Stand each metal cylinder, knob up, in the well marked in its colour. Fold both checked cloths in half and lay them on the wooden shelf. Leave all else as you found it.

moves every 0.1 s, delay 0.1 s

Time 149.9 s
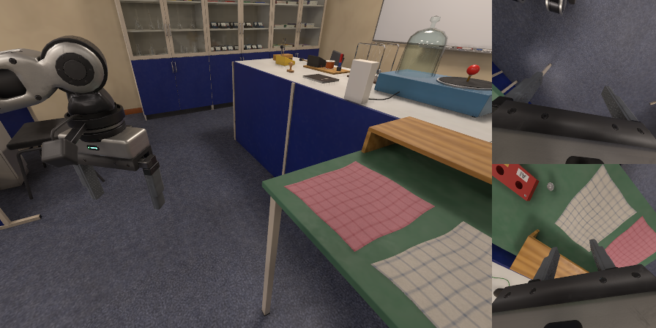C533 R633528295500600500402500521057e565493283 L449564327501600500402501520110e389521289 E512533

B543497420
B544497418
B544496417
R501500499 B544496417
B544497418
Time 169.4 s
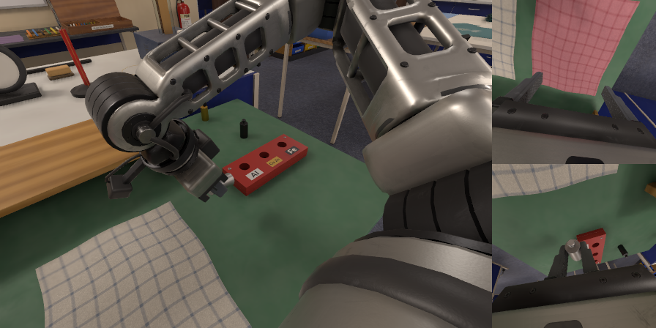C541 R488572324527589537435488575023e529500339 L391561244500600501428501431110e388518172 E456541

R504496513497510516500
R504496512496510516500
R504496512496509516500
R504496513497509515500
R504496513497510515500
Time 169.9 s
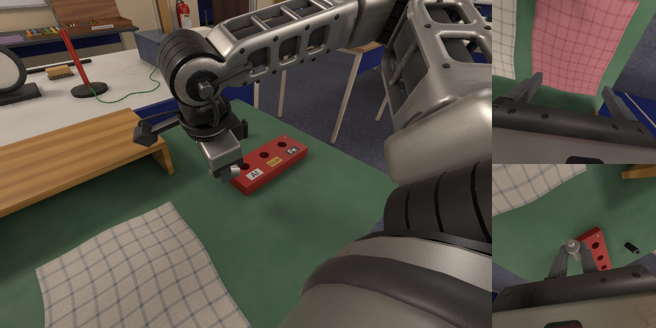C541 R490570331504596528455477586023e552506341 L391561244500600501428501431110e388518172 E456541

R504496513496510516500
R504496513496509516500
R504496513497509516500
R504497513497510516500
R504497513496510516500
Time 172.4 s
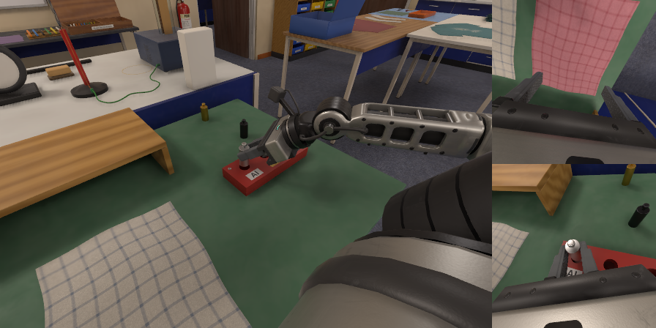C541 R499581359427561532540500592023e602541308 L391561244500600501428501431110e388518172 E456541

hold
R501500499
R502500499
R502502499
R501504499
R500506500
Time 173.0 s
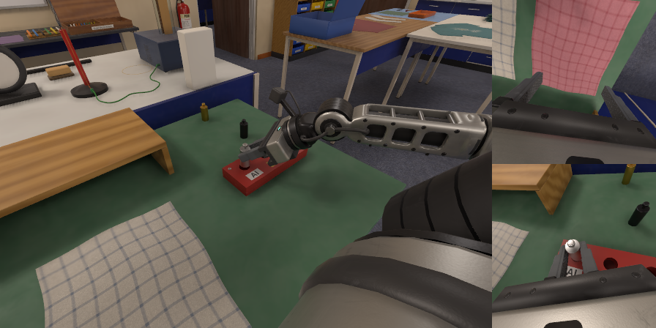C541 R499582358427561532540500592023e603541307 L391561244500600501428501431110e388518172 E456541

R500506500
R500506500
R500505500e500495502
R500506500e499495503
R500505500e500496502
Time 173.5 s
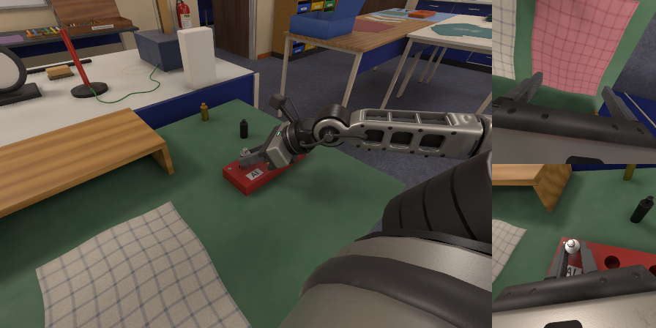C541 R499585358427561532540500592023e603540308 L391561244500600501428501431110e388518172 E456541

R500503500
hold
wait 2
R500502500
R500505500
R499505500
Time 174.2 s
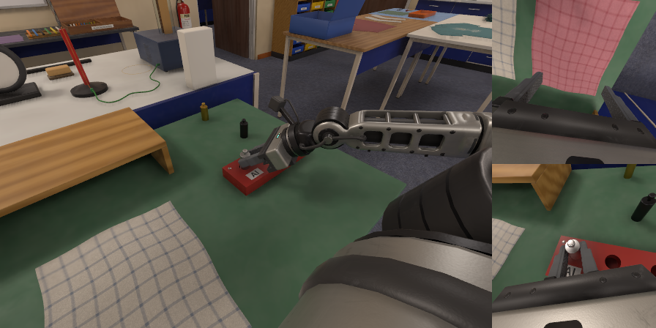C541 R499586358427561532540500592023e602538309 L391561244500600501428501431110e388518172 E456541

Re500496502
R500500500
hold
hold
R500500500500500500512
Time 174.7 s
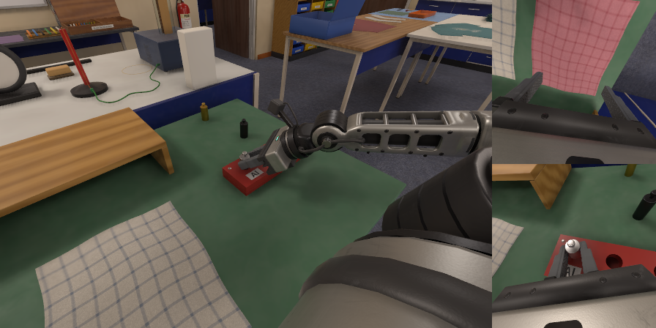C541 R499587358427561532540500592023e602537310 L391561244500600501428501431110e388518172 E456541

R500499500500500500519
R500487500
R500473501499501500508
R500466507497504498500
R500468514495508496500
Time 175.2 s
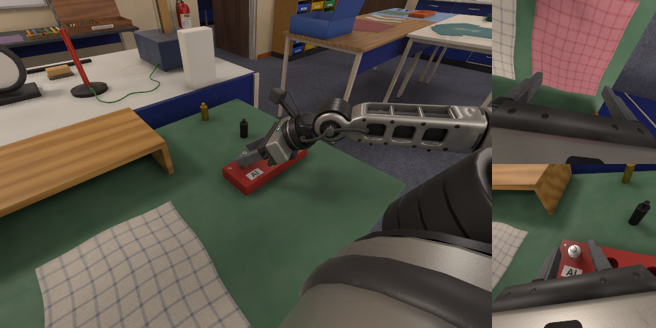C541 R499580359428561532541501591050e603538309 L391561244500600501428501431110e388518172 E456541

R500480520494512494500
R501491523493514493500
R501497523493515493500
R501499523493515494503
R501499523493515494500
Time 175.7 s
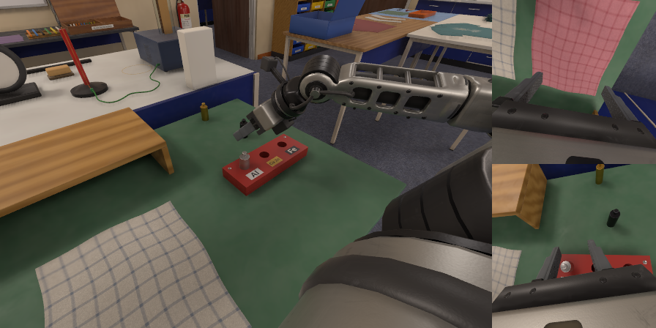C541 R500572370444573539561505579050e597534317 L391561244500600501428501431110e388518172 E456541

R501500523493514493500
R501500523493514493500
R501499523492515493500
R501499522492515493500
R501499521493514493503
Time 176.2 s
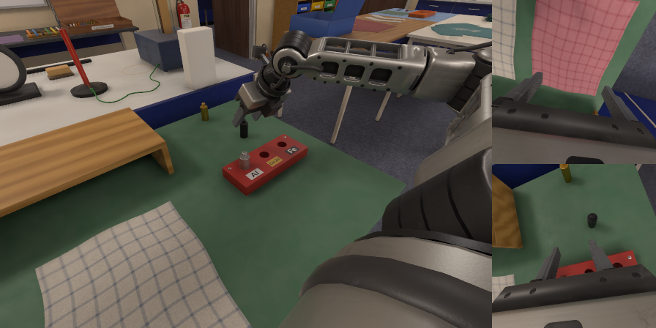C541 R500572382464584540581506558053e587528328 L391561244500600501428501431110e388518172 E456541

R501499522493514493500
R501500522493515493500
R501503521493514493500
R501507519493513494500e474490512
R501514512496509496500e482495508
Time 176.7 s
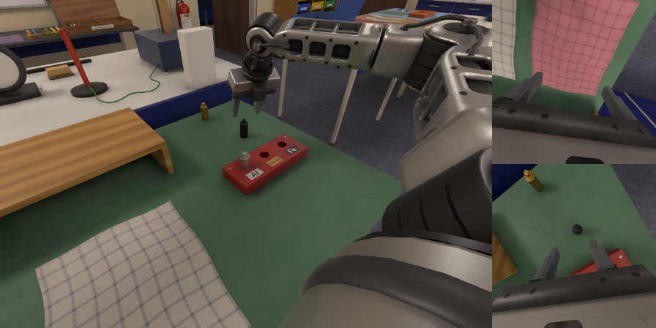C541 R501572393485593535594502535056e573522337 L391561244500600501428501431110e388518172 E456541

R500519505499504498500e491500504
R501515501
R500505501500500500500
hold
hold
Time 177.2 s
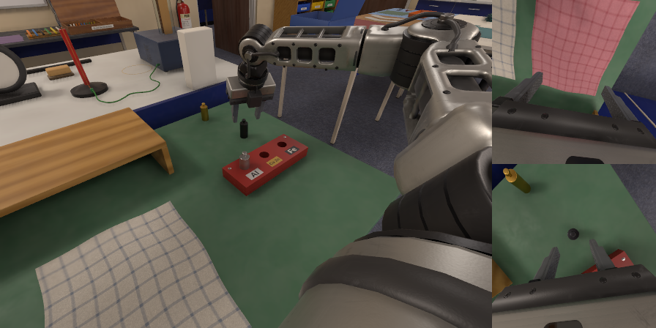C541 R501578396490594533596500529056e567521340 L391561244500600501428501431110e388518172 E456541

R498506508500500500497
R496513515
R496520516500500500494
R497523513500500500491
R498522507
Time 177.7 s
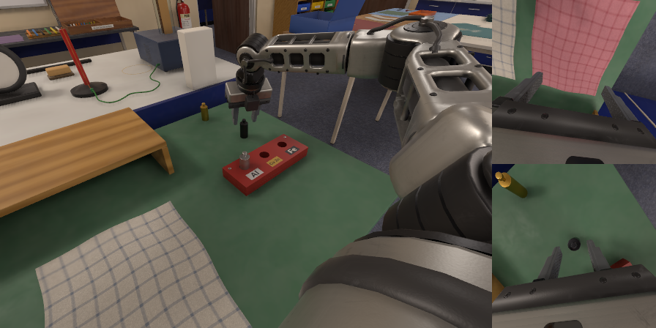C541 R500585401490594532596500529044e563522341 L391561244500600501428501431110e388518172 E456541

R499518502
R500510500
hold
hold
R500500500500500500460
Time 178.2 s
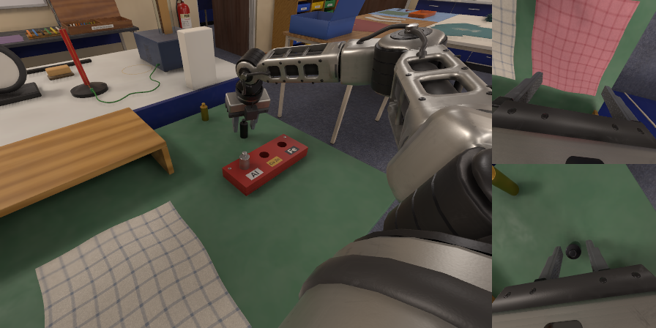C541 R499591402490594532596500529044e561525342 L391561244500600501428501431110e388518172 E456541

R500500500500500500460
R500500500500500500474
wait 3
R500497500
R500485500
R500469500
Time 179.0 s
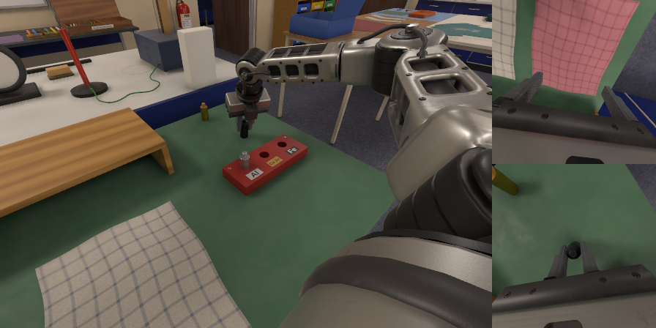C541 R499590402491594532596500529024e561525342 L391561244500600501428501431110e388518172 E456541

R501457499
R505452496
R516459487
R529472478500501500500
R538488472500502500500
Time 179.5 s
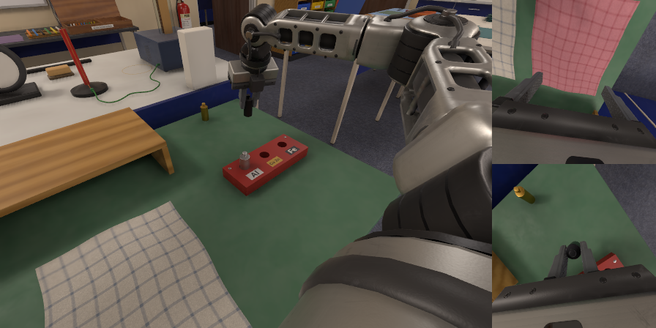C541 R504569399490594533596500529024e566520340 L391561244500600501428501431110e388518172 E456541

R541498469
R540505469500501500500
R536510472500501500500
R525519480
R513527489
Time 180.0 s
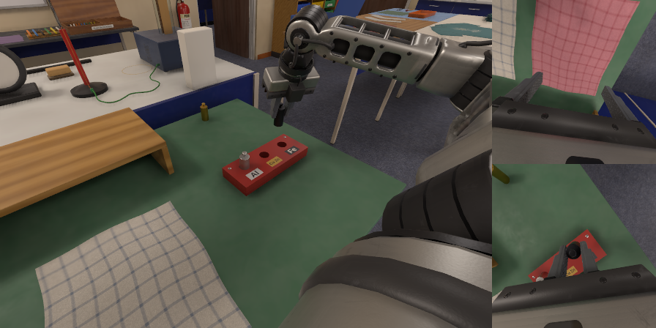C541 R524570383491594533596500527024e588528327 L391561244500600501428501431110e388518172 E456541

R505529496
R502524499500501500500
R501514499
R500504499500500500500
hold
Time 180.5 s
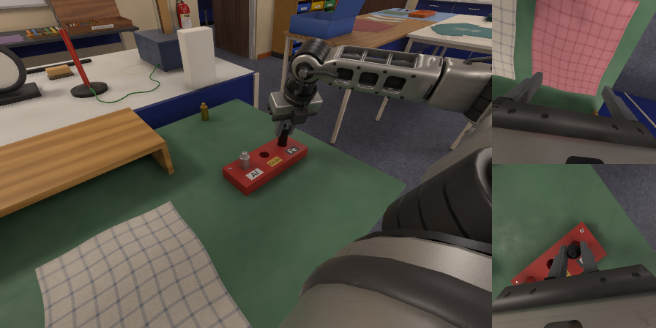C541 R526582381491594533597500526024e591530324 L391561244500600501428501431110e388518172 E456541

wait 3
R500500501
R499501501
R500503501
R500504500
R500505500
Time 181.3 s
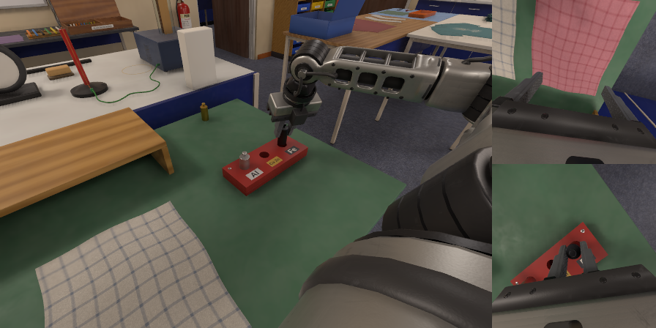C541 R526582382491594533597500526024e591530324 L391561244500600501428501431110e388518172 E456541

R500505499
R500505500
R500507500
R500505500
R500505500
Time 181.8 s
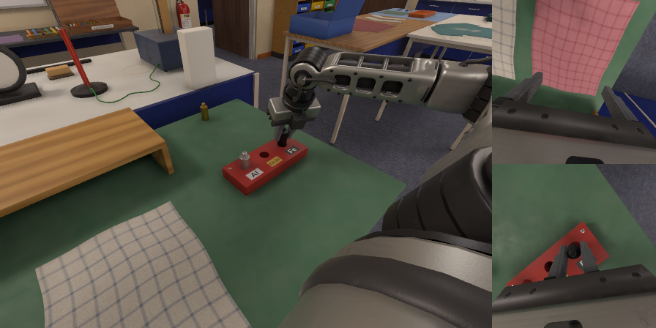C541 R526586382491594533597500526024e591530324 L391561244500600501428501431110e388518172 E456541

R500504500
R500502500
hold
hold
R500501500500500500511
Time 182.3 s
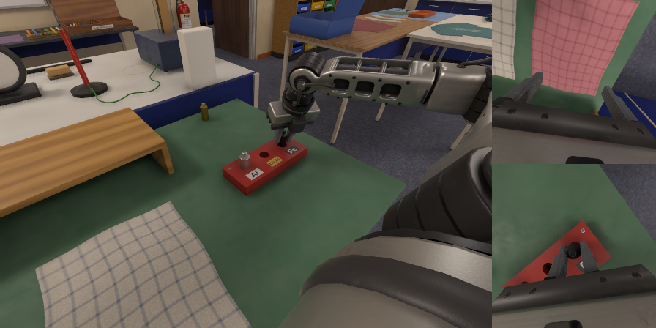C541 R526588382491594533597500526024e591530324 L391561244500600501428501431110e388518172 E456541

R500499500500500500519
R500486500
R498471501500500500508
R487465508502499501500
R474467518504498502500
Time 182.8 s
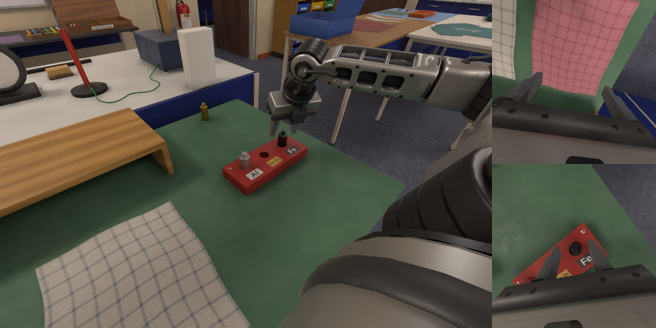C541 R525582382491594533597500526051e591530324 L391561244500600501428501431110e388518172 E456541

R463479526506497502500e472485521
R456491530507496502500e467482523
R453498532508496503500e465485522
R453498532508496503504e463489520
R453499532508496503500e461491518
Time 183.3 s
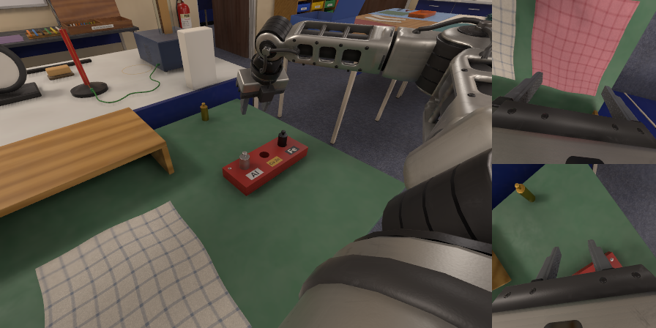C541 R504572397484589543595501532052e576523335 L391561244500600501428501431110e388518172 E456541

R452498532509496503500e458491516
R453499532509496503500
R453499532508496503500
R454502532508496503500
R457506529508496503503
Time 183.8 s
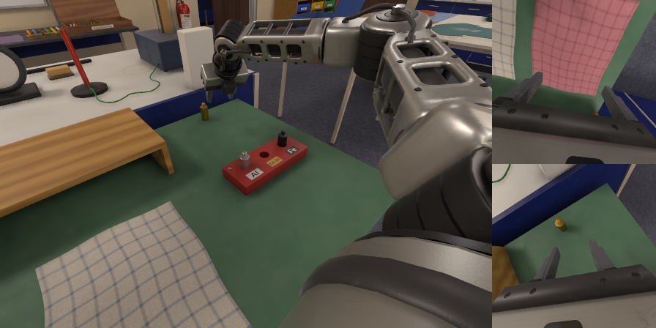C541 R479571414477581554592500539055e553519344 L391561244500600501428501431110e388518172 E456541

R472515519505497502500
R488522509
R498517503501500501500
hold
hold
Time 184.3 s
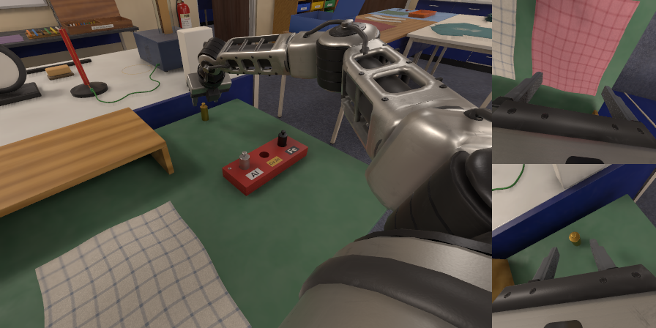C541 R468578421473577558591500542058e539524346 L391561244500600501428501431110e388518172 E456541

hold
R496506509500500500496
R492512518500500500490
R491520521
R492523518500500500496
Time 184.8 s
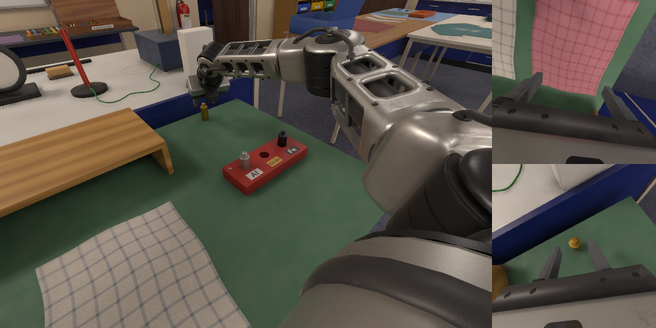C541 R466581426473577558591500542048e535526346 L391561244500600501428501431110e388518172 E456541

R495523511
R498520504
R500511501
R500504500
hold
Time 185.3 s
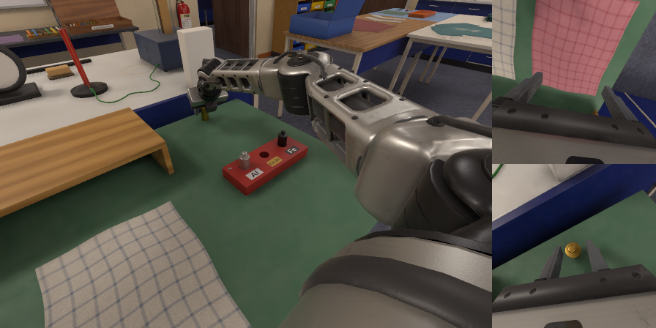C541 R465591430473577558591500542044e526534345 L391561244500600501428501431110e388518172 E456541

R500500500500500500460
R500500500500500500460
R500500500500500500474
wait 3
R500497500
R500483500
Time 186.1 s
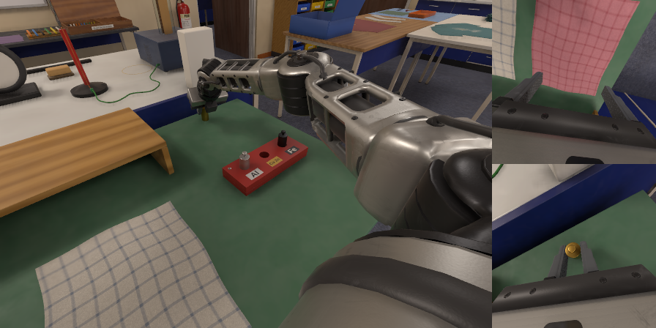C541 R465591430473577558591500542024e526534345 L391561244500600501428501431110e388518172 E456541

R501466499
R502452497
R506449493e517471502
R514461483
R524477471
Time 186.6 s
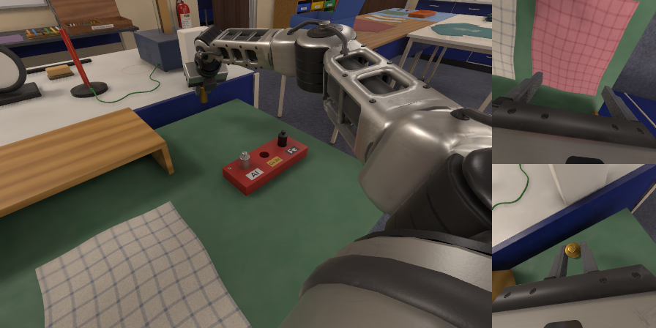C541 R466573429473577558591500542024e531524345 L391561244500600501428501431110e388518172 E456541

R531491463
R534497458500501500500
R536501456
R536501456
R536501456
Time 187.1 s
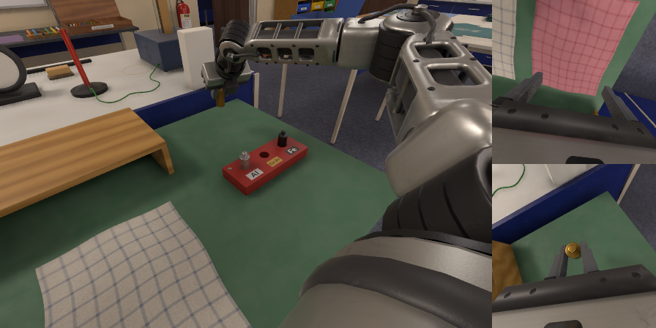C541 R484567407473576559591500541024e559519342 L391561244500600501428501431110e388518172 E456541

R536501456500501500500
R536501456
R536501456
R535503457
R533505459499501500500
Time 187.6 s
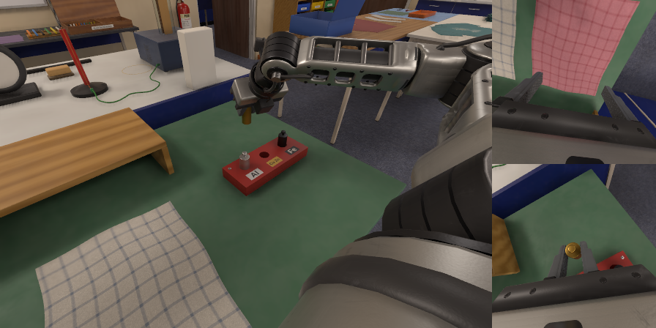C541 R503568383474576559591500541024e584526331 L391561244500600501428501431110e388518172 E456541

R526514468
R517524479e516513481
R509530490500500499500e509509489
R503528496
R500519499
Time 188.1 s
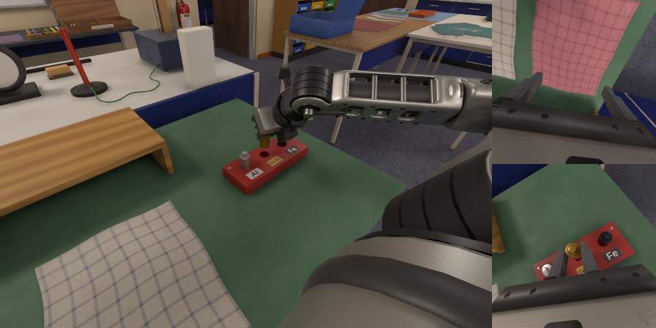C541 R512578371474576559592500540024e596534319 L391561244500600501428501431110e388518172 E456541

hold
hold
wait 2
R501500500
R501502499
R500504499
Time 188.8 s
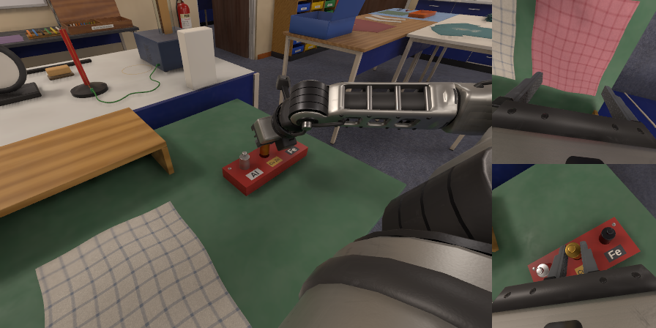C541 R512582371475576559592500540024e596534319 L391561244500600501428501431110e388518172 E456541

R500505499
R500505500
R500505500
R500505500
R500505500
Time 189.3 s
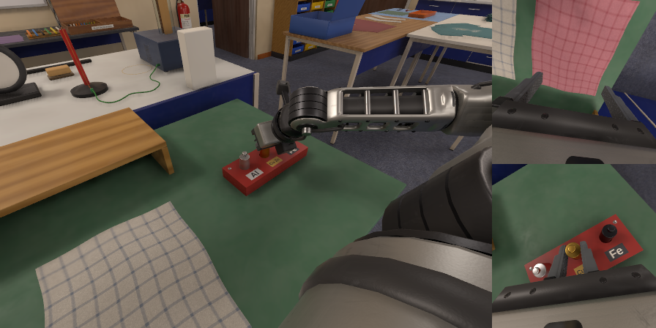C541 R512584371475577559592500540024e595533319 L391561244500600501428501431110e388518172 E456541

R500505500
R500505500
R500504499
R500502499
hold
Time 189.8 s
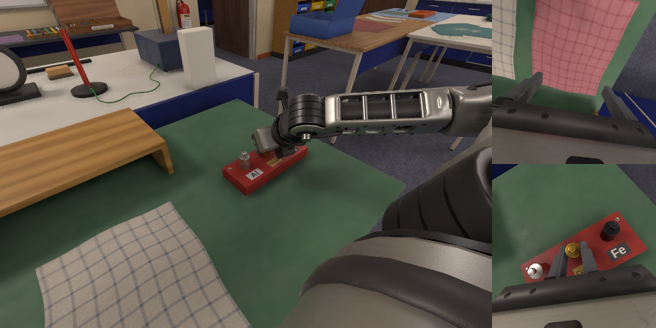C541 R512587371475577559592500540024e595533320 L391561244500600501428501431110e388518172 E456541

hold
R500500500500500500511
R500498501500500500519
R500486500
R500472499500499500506 L501500501500501500496
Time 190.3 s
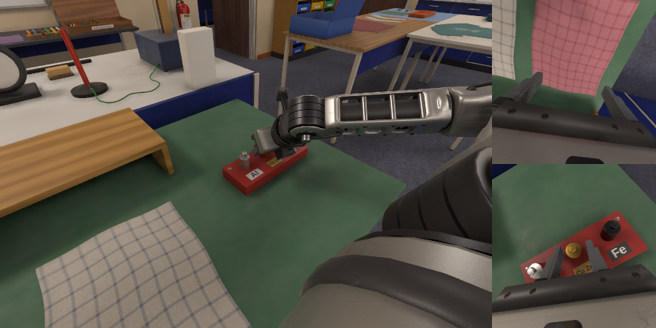C541 R512588371474576559592500540043e595533320 L391561244500600501428501431110e388518172 E456541

R496466492499494498500 L505501503500505500500
R491469485499489495500 L510502506500511500495
R488481480498486493500 L513503509500515500500
R486492478498484492500 L514503510500516500495
R486498477498483492500 L515503511500516500500
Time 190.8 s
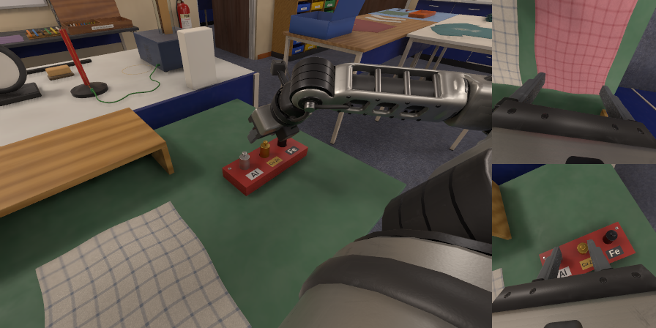C541 R510574367472578555587496550049e595533320 L394562245500600501421501439101e387518175 E456541

R486500476498483493500 L516503510500516500495
R486500477498483493500 L515503510500516500500
R486500477498483492500 L515503510500517500496
R487499477498483492500 L515503510500517500500
R487499477498483493500 L515503510500516500495
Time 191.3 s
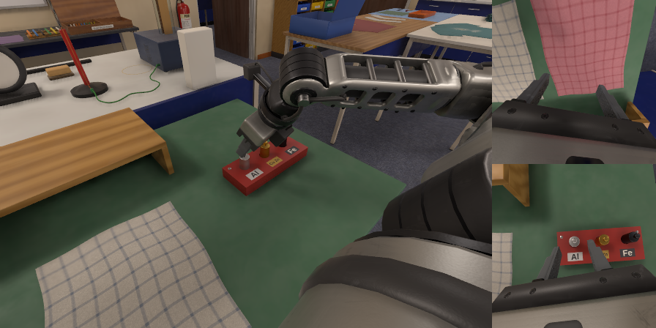C541 R502572353468585542563487576049e591530324 L403564251500600500405500468087e386517182 E456541

R487499477498483493500 L515503511500516500500e499495515
R487500477498483492497 L515504511500516500495
R487499477498483492497 L515503510500516500500
R487499476498483493500e481487512 L515503510500516499495
R487500476498484493500e480483512 L515503510500516499500
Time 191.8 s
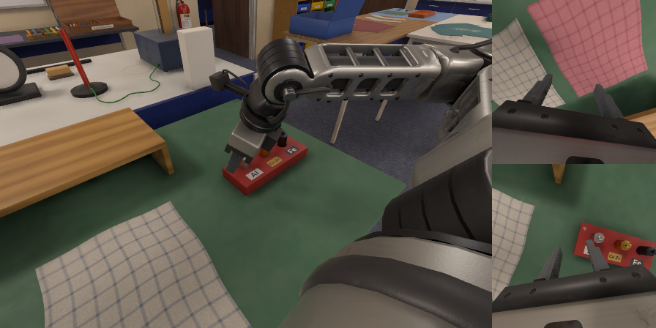C541 R495572341470591528534483592046e583526331 L411565257500600500400500498077e385516190 E456541

R488500477498484492500e478486513 L515503510500517500495
R488499478497483492500e476487512 L515503510500517500500
R488499477497483493500 L515503510500516500495
R488499477498483493500 L515504510500516500500
R488499477498483492500 L515504510500516500496
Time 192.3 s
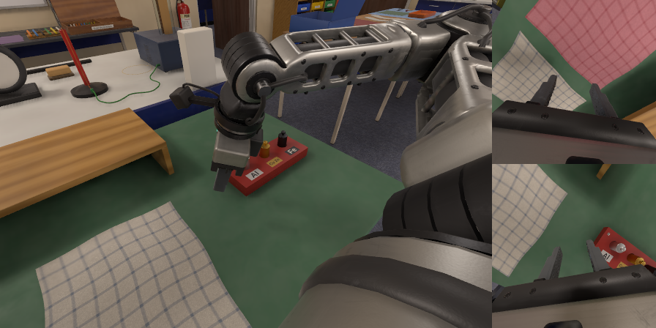C541 R488572328476596516502484599046e571518337 L419567262500600500404500529062e385515199 E456541

R488499477498483492500 L515503511500516500500
R488499477498483493500 L515503510500516500495
R488499478498483493500 L515504510500516500500
R488500478498483493500 L515504510500516500495
R489503478498484493500e467489502 L515507510500516500500
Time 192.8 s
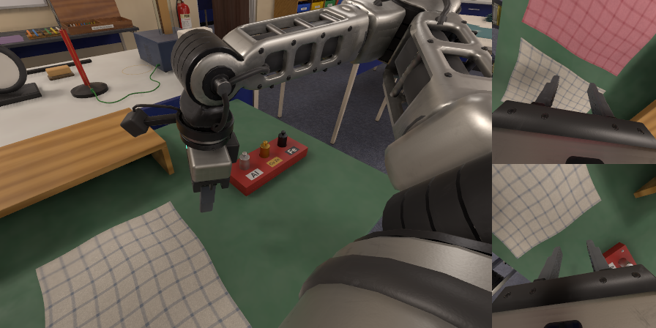C541 R481571316486599507469489594046e555512342 L427569268500600500417500556053e386516209 E456541

R489507478498484493500 L514511510500516500496
R489516479498484493500 L514520509500516500500
R490526482498486493500 L512529509500514500500e503512516
R494535489498491496500 L508538505500509499500e502516511
R498540495499496499500 L503541502
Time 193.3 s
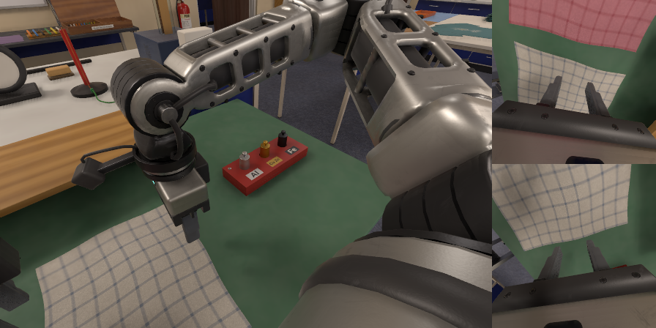C541 R476576306498600501444498583046e536510343 L434576272499600500435500576044e388520219 E456541

R500537498 L501537500
R500529499 L500529500
R500516500 L500516500
L500506500
L500500500
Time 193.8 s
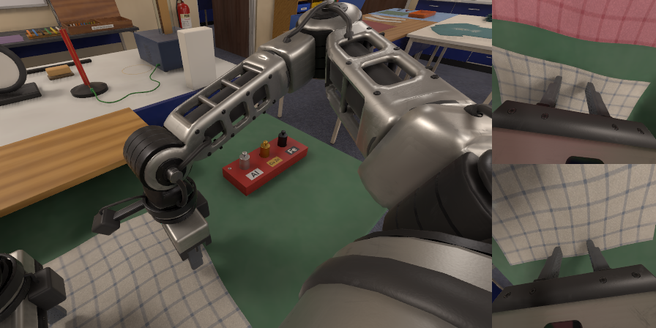C541 R475594303500600500439500579046e530518345 L436595273500600499439501579044e388529220 E456541

hold
R500500500
hold
E507501
E530505
E562511
E597517
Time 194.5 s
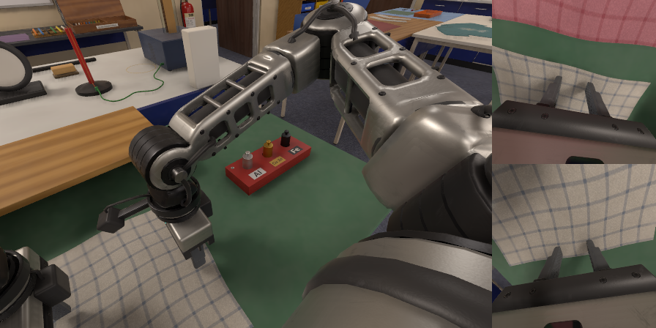C541 R478594304500600500442500581046e534518344 L437594275500600500442500581044e388529224 E458541

E623522
E636525
E634524
E617521
E587515
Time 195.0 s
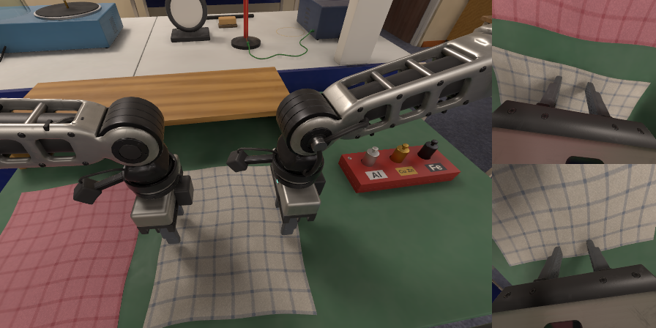C547 R518592307500600500492500600046e587516312 L469593303500600500491500600044e400527284 E489547

E551509
hold
hold
hold
hold
